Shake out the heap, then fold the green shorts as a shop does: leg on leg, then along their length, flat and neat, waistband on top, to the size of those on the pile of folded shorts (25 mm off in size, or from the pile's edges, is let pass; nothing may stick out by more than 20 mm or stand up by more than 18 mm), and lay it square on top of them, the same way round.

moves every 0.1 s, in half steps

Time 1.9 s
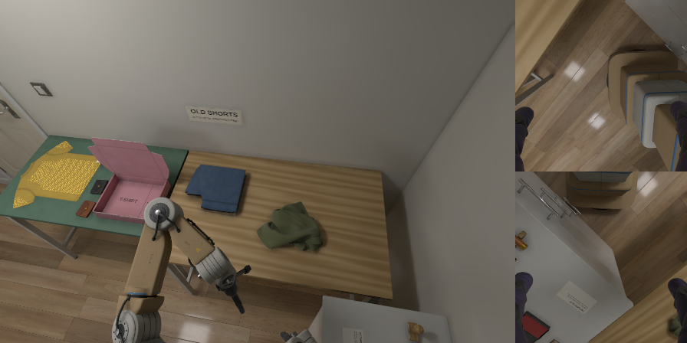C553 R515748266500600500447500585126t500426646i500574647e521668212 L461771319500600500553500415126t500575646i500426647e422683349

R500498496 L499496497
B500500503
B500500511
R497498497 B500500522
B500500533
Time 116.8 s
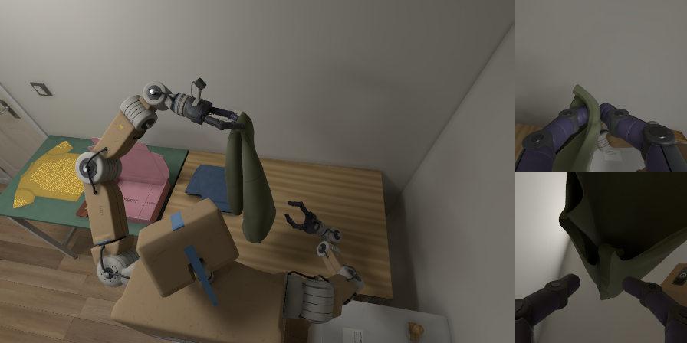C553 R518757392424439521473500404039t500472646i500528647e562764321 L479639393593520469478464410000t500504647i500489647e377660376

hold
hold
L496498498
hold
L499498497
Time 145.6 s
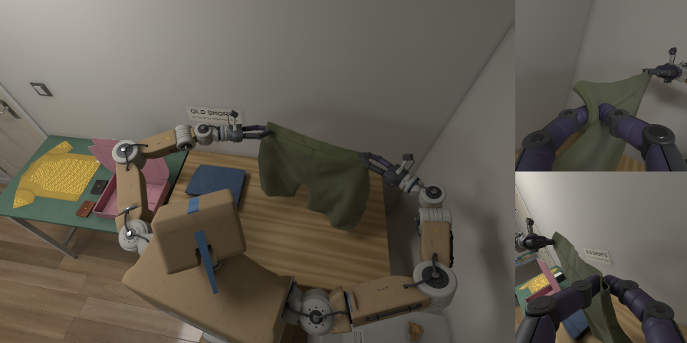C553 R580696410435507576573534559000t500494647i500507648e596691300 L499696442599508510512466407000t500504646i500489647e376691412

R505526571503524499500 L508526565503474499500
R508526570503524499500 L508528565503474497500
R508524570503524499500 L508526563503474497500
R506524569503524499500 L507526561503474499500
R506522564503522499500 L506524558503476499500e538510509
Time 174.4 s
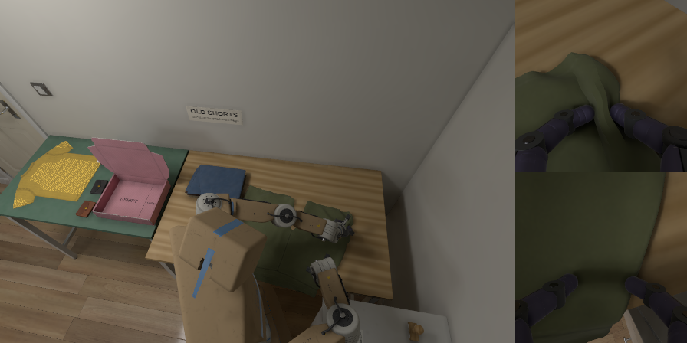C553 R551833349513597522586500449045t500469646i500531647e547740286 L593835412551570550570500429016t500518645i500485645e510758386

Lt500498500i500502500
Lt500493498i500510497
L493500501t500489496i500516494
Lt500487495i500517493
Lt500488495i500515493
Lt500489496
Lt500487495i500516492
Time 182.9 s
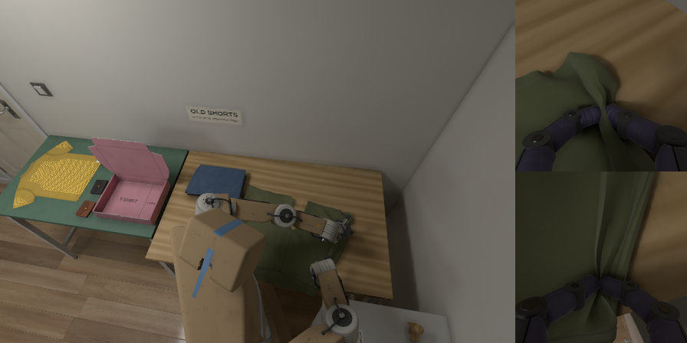C553 R551835349513597523586500449000t500490644i500506643e547741286 L593835412551570550570500429000t500510644i500494643e510758387

Ri500466476
hold
hold
hold
R498504499
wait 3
R498498499 L493492501
R498494499 L493484501
R498488499499500502500 L494476499t500477486i500531479
R496480498 L491470500t500482491i500524486
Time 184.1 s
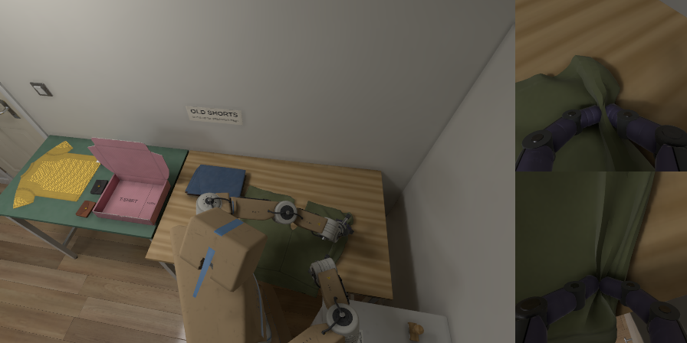C553 R551834349512597522586501449000t500490644i500506643e547741286 L592833412550571550570500429000t500510644i500494643e510756389

R496474498501500503500 L491460500t500488494i500516492
R494470499501498503500 L490454502t500490496i500514494
R493468501500498504500 L488450501499500502500t500486494i500518491
R490464502502498505500 L485446504t500483492i500522488
R488462503502498505500 L480442506t500480489i500527484
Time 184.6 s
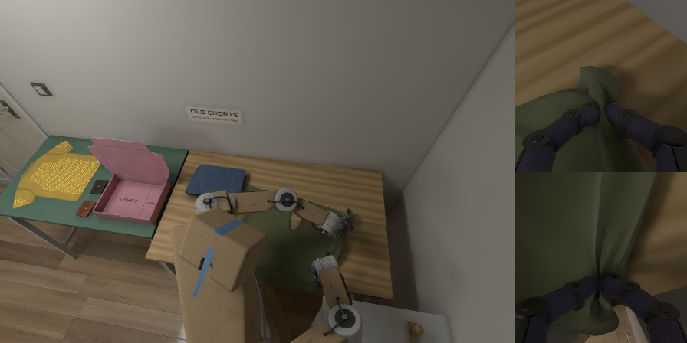C553 R550827350509597523587504451000t500490644i500506643e548736285 L590822412551571549570500428000t500510645i500494644e511745398

R484462501500496504500 L475440506t500477487i500530480
R480460504499496506500 L473440507t500475485i500533477
R480462506501498507500 L472442509t500473484i500535475
R480466506502498505500 L469446510
R479470503502498505500 L469452510
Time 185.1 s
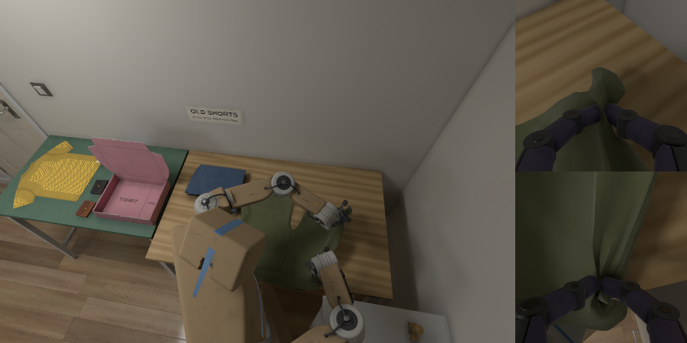C553 R545817352503597524588509453000t500490644i500506643e548730284 L584807415551571549570500428000t500510644i500494643e509733408

R480474504500498504500 L472460509
R483478503 L475468506
R488486501501498503500 L485482504
L493492501
Lt500475485i500532478
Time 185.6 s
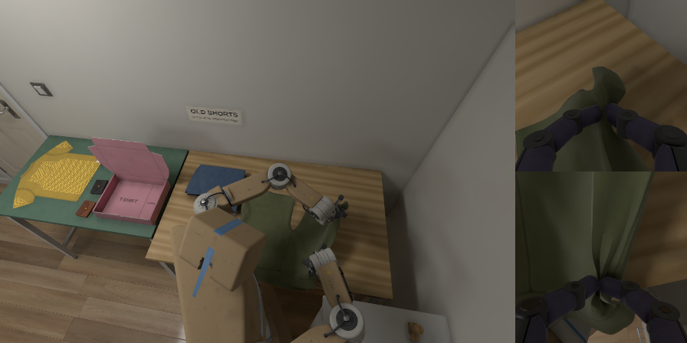C553 R542813353500597525588511454000t500490644i500506643e548728284 L579801417550571549570500429000t500510644i500494643e507728412

Lt500481490i500526485
Lt500487494i500518491
Lt500489495i500515493
L499498497
L502498496
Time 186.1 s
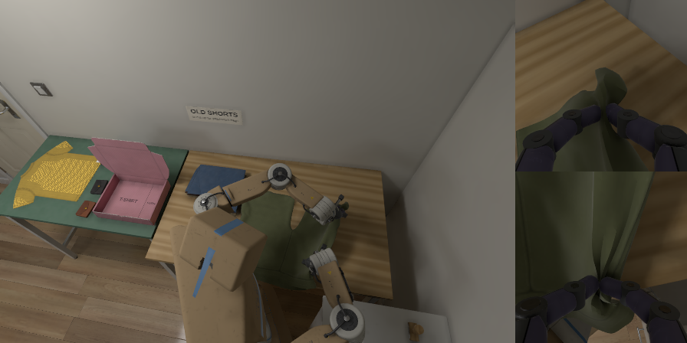C553 R542813353500597525588512454000t500490644i500506643e548728284 L579801417550571549570500429000t500511645i500494644e507728412

hold
hold
hold
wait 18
R491488500 L487482500501500498500e497484503
R483478503502500501500 L476468504e492466507
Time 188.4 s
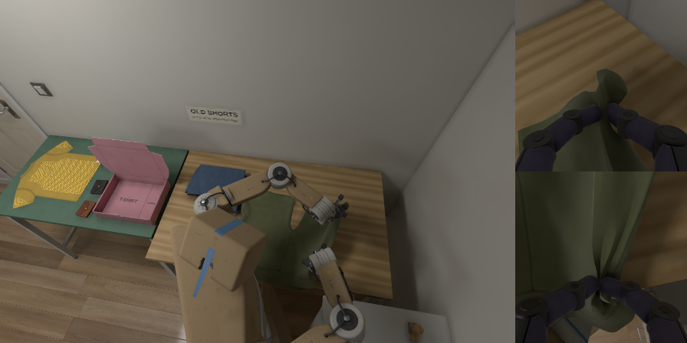C553 R541812353500597525588512454000t500490644i500506643e548728284 L578799417551570550570500429000t500511645i500494644e507727412

R473472505503498503500 L464460508t500486494i500518491e482450516
R467470509502496505500 L455456512500500500500t500483492i500522488e477440516
R462470511502496505500 L446456517t500480490i500526485e473436516
R459472512501498507500 L441458519t500477487i500530481e468438518
R457474511501498507500 L436460519t500475485i500533477e464444521
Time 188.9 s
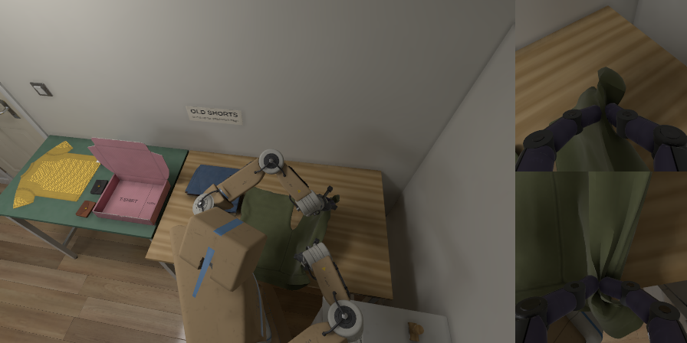C553 R532805356495596527588517457000t500490644i500506643e546725286 L565788421552570549570499428000t500510645i500494644e500711417

R455476512502496505500 L434462520t500472483i500536474e460446519
R452478513502496505500 L431468521499496502500e462456520
R449482514501496507500 L430472523499494502500e464462516
R451486515501496507500 L430478523501490503500e468462507
R452488513504498506500 L429482520501488503500e473466501
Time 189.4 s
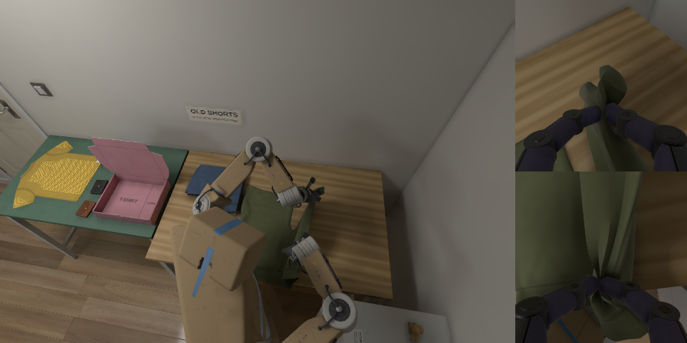C553 R519800361489595528589522460000t500490644i500506643e543723291 L547782428549570552573499432000t500510645i500494644e489698422

R452490513504498506500 L432486519502486501500e476466495
R453494511502496505500 L434490518500486500500e478470494
R457496511 L440494516499488502500e482482501
R462496511501498503500 L444498516499488502500
R467498509 L451500515501490503500
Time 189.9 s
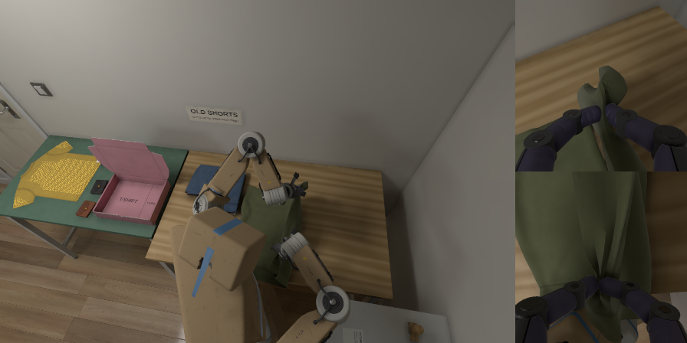C553 R508800365485595529589526462000t500490644i500506643e540724296 L530781433543571556580499440000t500510645i500494644e483691422

R476500504500498500500 L465500510502492501500
R487500500 L479498503t500475485i500534477
Lt500480489i500527484
Lt500486493i500519490
Lt500488494i500516492
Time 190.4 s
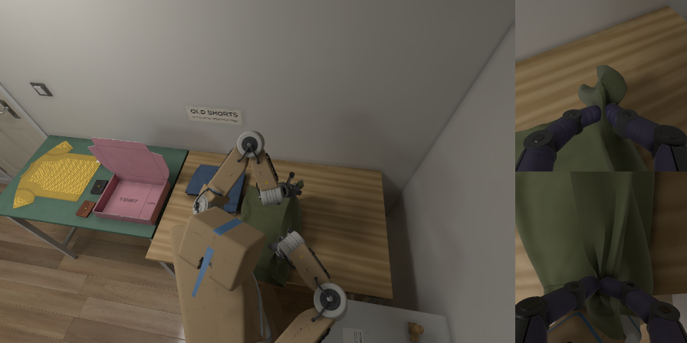C553 R505800366485595529589526463000t500490644i500506643e538724298 L527781435541570558581500442000t500510645i500494644e482691423

hold
hold
hold
hold
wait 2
L500498496
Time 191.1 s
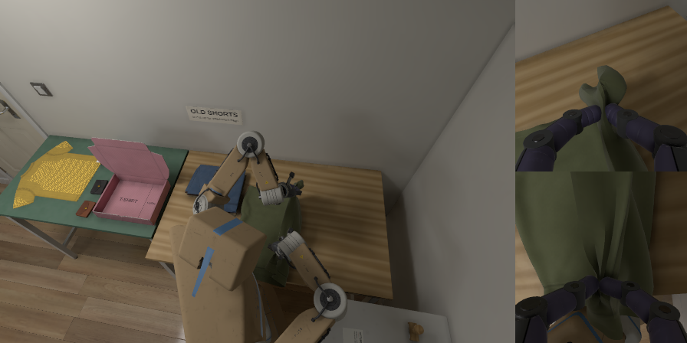C553 R505800366485595529589526463000t500490644i500506643e538724298 L527781435541570558582500442000t500511645i500494644e483691422

R500496496 L502498495 B500500501
R502496495500502500500 L505496494 B500500503
R502498495 L506496492500502500500 B499500505
R503498493500502500500 L509496491500504500500 B499500506
R504496491500504500500 L511496490500504500500 B500500508
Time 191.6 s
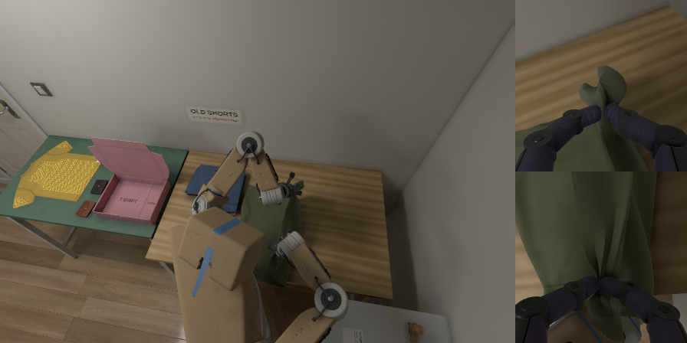C553 R505800366485595528589526463000t500490644i500506643e539724298 L527781435541571558581500442000t500511645i500494644e482691422

R507496490500504500500 L516496490500504500500 B499500509
R509498491500504500500 L517498486500504500500 B499500510
R508498488501504498500 L518496484500504500500 B499500512
R509498489500506500500 L523496484500506500500 B499500514
R512498488500506500500 L525496483500506500500 B499501515
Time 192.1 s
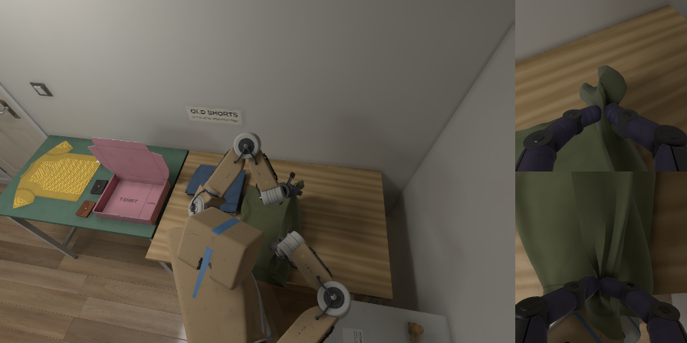C553 R505800366485595528589526463000t500490644i500506643e541724300 L527781435541571558582500442000t500511645i500494644e478692422

R513498486500506500500 L526498481501506498500 B499501516
R513496486500506500500 L528498482501508498500 B498500517
R514496484500508500500 L530496478500508500500 B498500518
R515496482500508500500 L532494477500508500500 B498500519
R514498484500508500500 L534496478500508500500 B498500520
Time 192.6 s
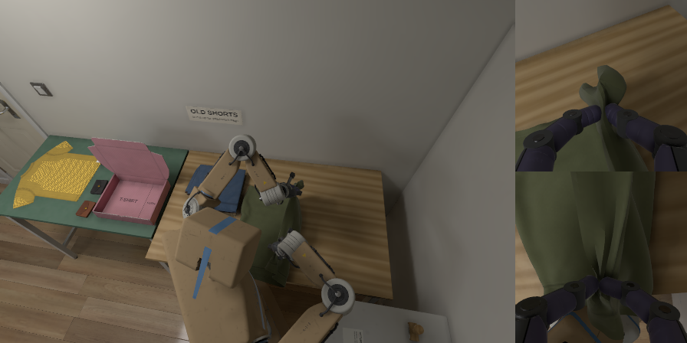C553 R506800366485595528589526463000t500490644i500506643e544724301 L527781435541571558582500442000t500511645i500494644e475693421

R516498483500508500500 L535496476500508500500 B498500521
R517498482500508500500 L538498475500510500500 B498500522
R517498482500510500500 L538496475501510498500 B498500522
R517498482500510500500 L540496474499510497500e516504485 B498501523
R519496482500510500500 L540496474500510500500 B498501524
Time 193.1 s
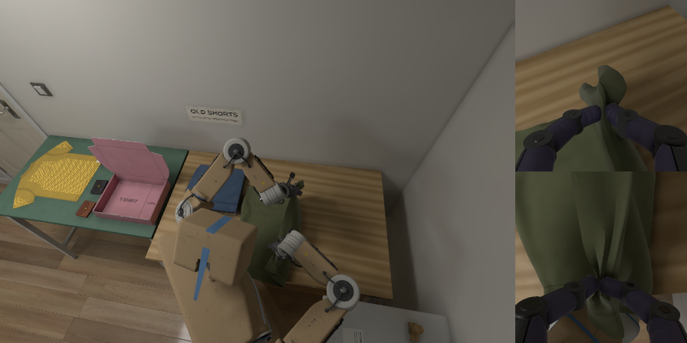C553 R505800366485595529589526463000t500490644i500506643e548724304 L527781434541571558582500442000t500511645i500494644e469695418

R517496482500508500500 L540496474500510500500t500486493i500519490 B498500523
R520498481500508500500 L544496472501510498500t500487494i500516492 B498500524
R520498481500510500500 L541496473501510498500 B498500524
R520498481500510500500 L541496473500510500500 B498500525
R518498480500510500500 L543496473498510499500 B498500526
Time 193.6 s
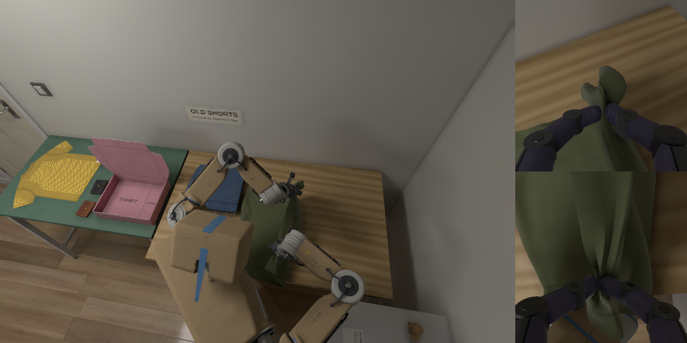C553 R506800366485595529589526463000t500490644i500506643e552725308 L527781434541571558582500442000t500511645i500494644e464697415

R518498480500510500500 L543498473498510499500 B498500525
R520496481498510499500 L540498474501510498500 B498501524
R520496481498510499500 L540496474501510498500 B497501524
R517498482500510500500 L540496474500510500500 B497500524
R517498482500510500500 L541496473500510500500 B498500524
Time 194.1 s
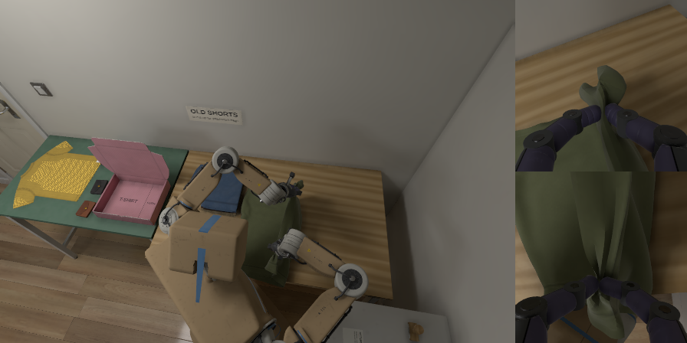C553 R505800366485595528589526463000t500490644i500506643e555725312 L527781435540571558582500443000t500511645i500494644e459699411

R519498482500508500500 L540496474501510498500 B498500523
R518498484500508500500 L539498478501510498500 B498500522
R516498483500508500500 L534496478500510500500 B498500521
R516496483500508500500 L534496478500510500500 B498500521
R514496484500508500500 L534496478501508498500 B498500521
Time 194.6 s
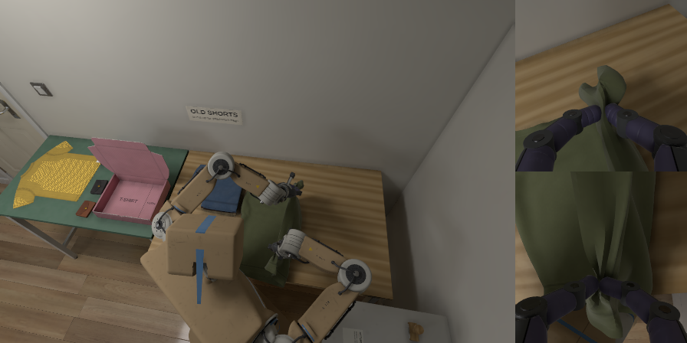C553 R506800365484595529589526463000t500490644i500506643e558725316 L527781434541571558582500442000t500511645i500494644e455701407

R513498486500508500500 L531496479501508498500 B499501520
R513498486500508500500 L529498480500508500500 B499501518
R513498486498506499500 L528498482500506500500 B498500517
R512498488499506497500 L525496483500506500500 B498500515
R510498487500506500500 L524496482501506498500 B499500514
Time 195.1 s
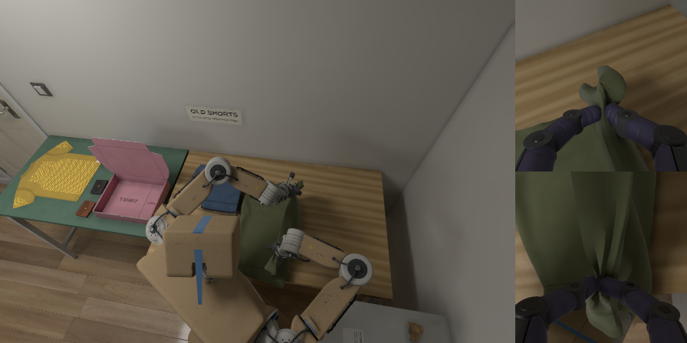C553 R505800366485595528589525463000t500490644i500506643e560724320 L527781434540571558582501442000t500511645i500494644e453704403

R509498489500504500500 L521498488501506498500 B499500513
R509498491500504500500 L520498489500506500500 B499500512
R506496492500504500500 L516496490498504499500 B499500511
R503496493500504500500 L512496488499504497500 B499500510
R502498495 L509496491 B499500508
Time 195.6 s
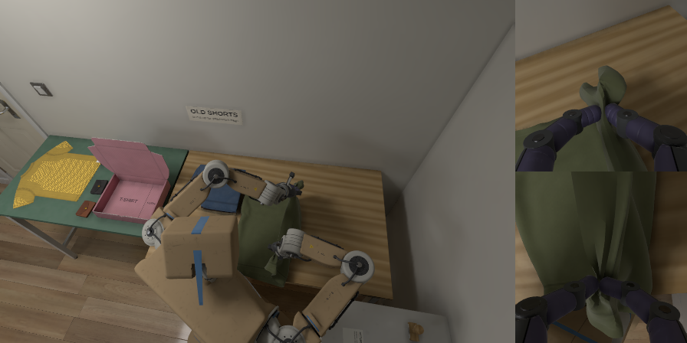C553 R505800366484595528589526463000t500490644i500506643e561725322 L527781434541571558582499442000t500511645i500494644e451705401

R504498495500502500500 L507498494500502500500 B500500506
R502498495500502500500 L507498494 B500500504
R502498496500502500500 L504498495500502500500 B500500503
hold
hold
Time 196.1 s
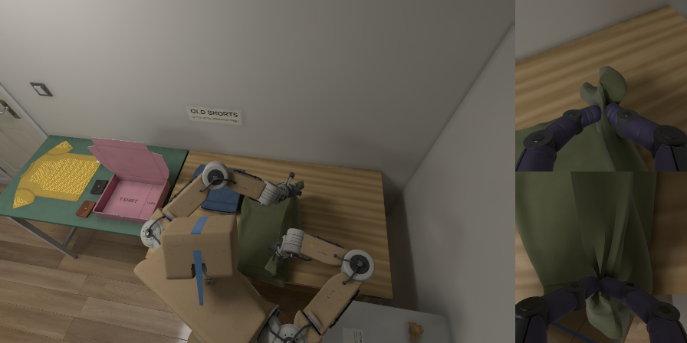C553 R505800366484595529589526463000t500490644i500506643e562725323 L527781434541571558582500442000t500511645i500494644e450706400

hold
hold
hold
hold
hold
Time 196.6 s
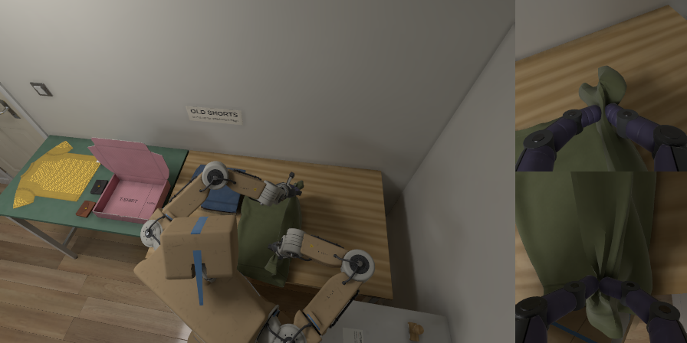C553 R505800366484595529589526463000t500490644i500506643e562725323 L527781435541571558582500442000t500511645i500494644e450706400

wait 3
R496498500 L494498499
R486498502e490492508 L482500505499496497500
R473498505498498499500e479478517 L466502511496494494500
R465500510499496497500e471482524 L453506516493492492500
R459504512 L446510517491490491500t500486493i500519490
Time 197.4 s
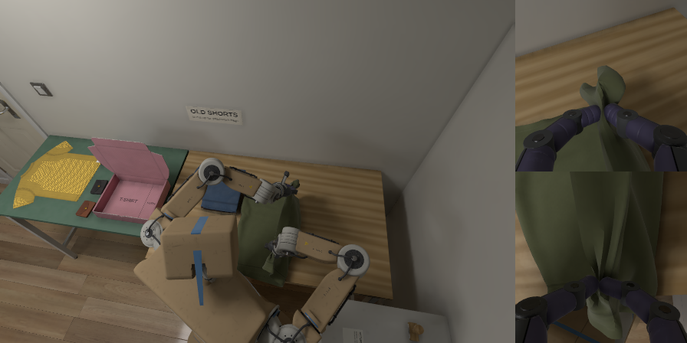C553 R501800367485595528590525464000t500490644i500506643e557721326 L521782437542571557584495445000t500511645i500494644e446704405

R457510513499498497500 L441516519492488490500t500487494i500517492
R454512514499496497500 L435520521491488487500t500486493i500519490
R454516514 L434528520488488488500t500486494i500517491
R455518512501498498500 L435532521488486488500t500487494i500517492
R457522511499496497500 L441536519486486487500
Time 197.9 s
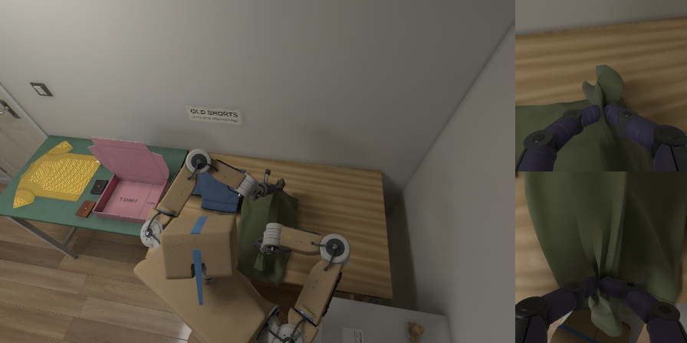C553 R489805371486595526591522466000t500490644i500506643e546724336 L504789443543571555588480457000t500510645i500494645e432706417

R460522510 L444538516486488487500
R463526509501496498500 L447542515486490487500e438548549
R465528508501496498500 L451546515486490487500
R470528508499498497500 L456546515486490487500
R475526506499498497500 L462544511488492488500e439558532
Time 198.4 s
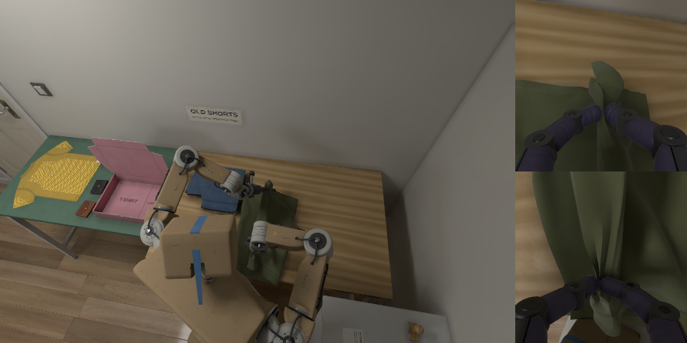C553 R480813375488596525593520469000t500490644i500506643e535729342 L491802448547573550588464470000t500510645i500494645e417717428

R479526503 L468544507488492488500e441564528
R481526502500498500500 L473542507490492489500e452550518
R484524501500496500500 L478538505490494489500
R488520501e487524505 L483534503491494491500e464542508
R492512498e492520503 L488518501t500485493i500519490
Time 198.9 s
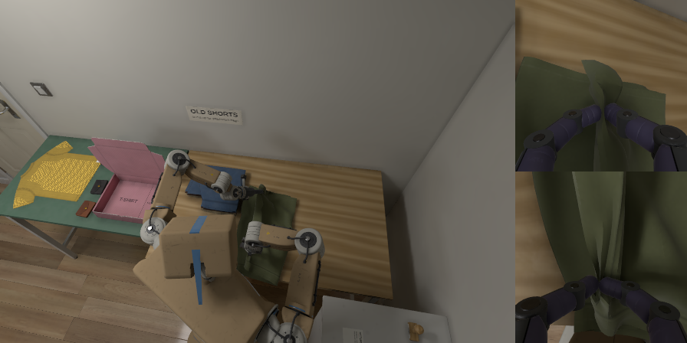C553 R475820376488596524594518471000t500490644i500506643e530734344 L484814450550573546586453480000t500510645i500494645e404730433

R499502497501500498500e497508501 L496502498499500497500t500486494i500518491
Lt500487494i500517491
hold
hold
hold
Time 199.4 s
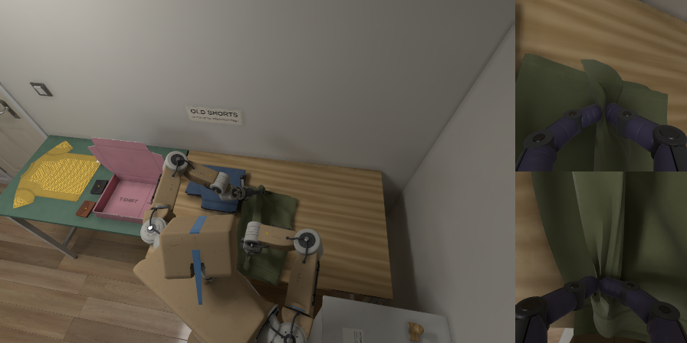C553 R474821376489597524594518471000t500490644i500506643e529735345 L483814450551573546586452480000t500510645i500494645e402731433

R496508498500498504500 L494514499494496495500
R491518500499496506500 L488530501489494491500
R490522502499496506500 L488534501488494488500t500485493i500520490
R491520500499496506500 L491530500488494488500t500486493i500518490
R492516498501498507500 L492526498489496491500t500483492i500522488
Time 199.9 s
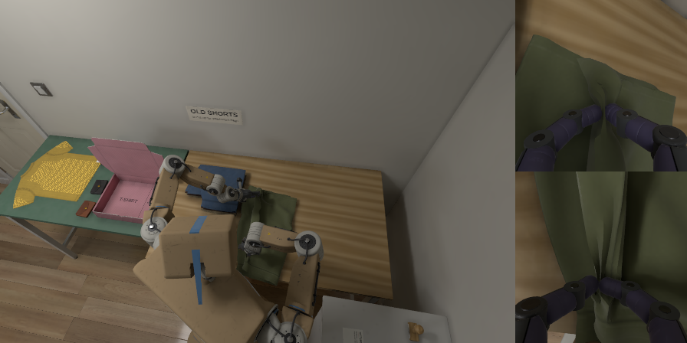C553 R472826377483596523594522474000t500490644i500506643e530739344 L481823451555573541582444490000t500510645i500494645e397738433

R495514498501498507500 L494522499493498492500t500487494i500517491
R495512498 L494520499494498493500e484530497
R496512498500500504500 L496516498495498496500e486528498
R496510500499500506500 L496512498495498496500
R498508499500500504500 L499510497495498496500
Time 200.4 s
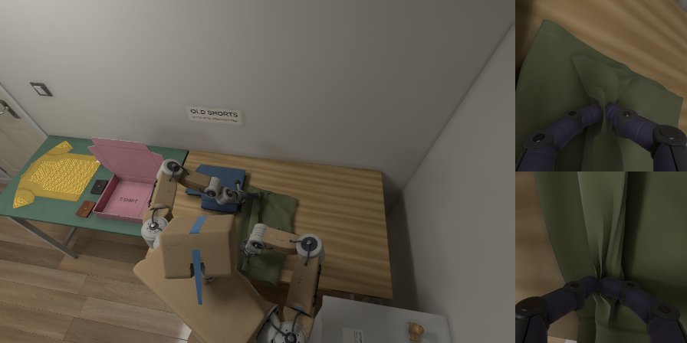C553 R471830378478595522593527475000t500490644i500506643e532744343 L480828451558572538579439495000t500510645i500494645e393744433

R499502497501500503500t500519489i500475485 Lt500491496i500511495
R497500497t500506498i500494498 L499496497t500499499i500500499
R497498497t500496501i500508503 L499492497t500505500i500492501
R496498498t500490502i500515504 L499492497t500507501i500490502
R496496498t500486501i500520503 L499488497t500512501i500484502
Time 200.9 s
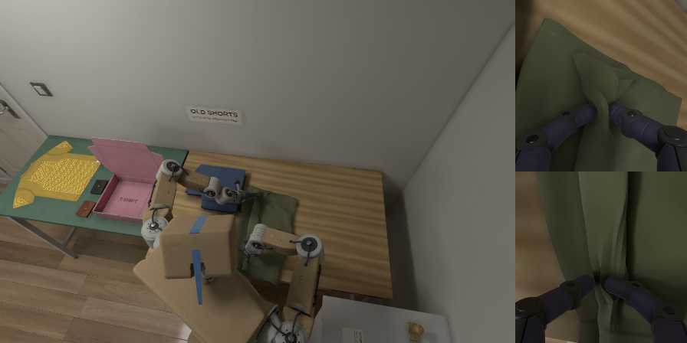C553 R470830378478595522593528475015t500483646i500514646e532744343 L480828451558572538579439495013t500516646i500486646e392744433

R495496498t500490501i500513502 L496484498t500508500i500490501
R495496498t500497500i500505500 L496482498t500504500i500495500
R492496498i500501500 L496482498
R485498500501500507500 L489484499
R479498503502500514500i500499500 L483486503
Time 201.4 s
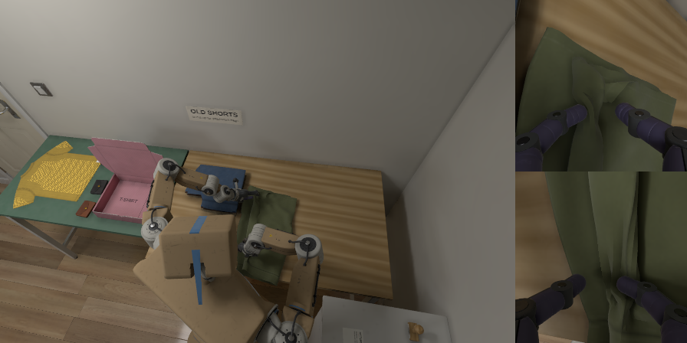C553 R467830378475594523592531475029t500477646i500523647e531745343 L477824452558572538579439496027t500522646i500479647e390742433

R476496504503498517500 L480484504
R478494505503498517500 L479482502
R478490505504500515500 L477480503
R480486506505500513500t500499500i500501500 L475478502t500502500i500498500
R480480504502500510500 L473472501
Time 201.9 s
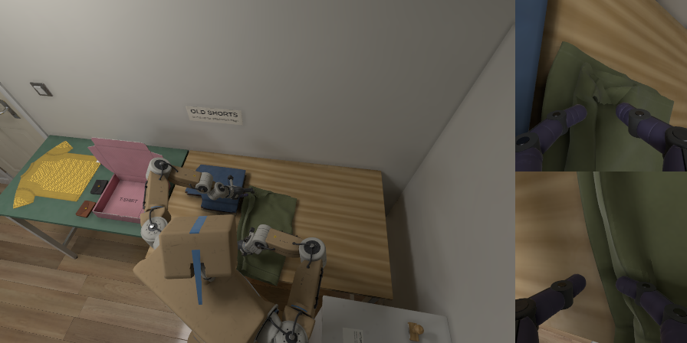C553 R460828381462589525587543477029t500477646i500522646e534749342 L471819453558572538579439495028t500523646i500478647e383739432

R483476503501500507500 L474470499
R484470506501500503500 L474466499
R489466506 L472464498
R493462506499500497500 L471460496
R495458506 L472460494
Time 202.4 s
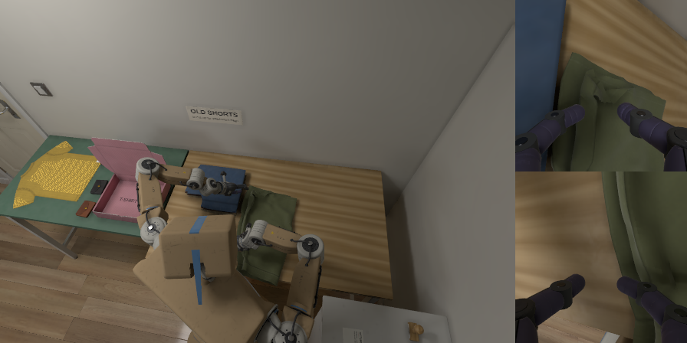C553 R457820383461589525587544477030t500476646i500523647e532744343 L464810453558572538579439495030t500524646i500477647e373735429

R499454506 L472458494
R502454505501500498500 L475460493
R506454505 L477460492
R508452506 L476460489
R510450507 L476458489
